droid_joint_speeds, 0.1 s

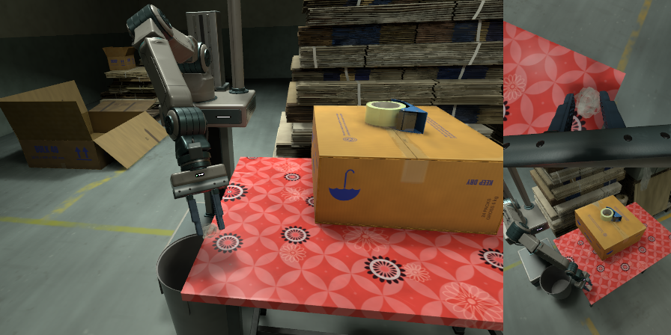R joints 1 69 32 68 130 -19 16, 784 241 846, 48 29 -83, 51 -86 0, 34. Torso joints 559. Camera 1268 409 1214, -89 -14 -43, -14 99 -4

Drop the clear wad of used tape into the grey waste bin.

[0.29, -0.40, -0.14, 0.91, -0.29, 0.44, 0.25, 0.78, -0.006]
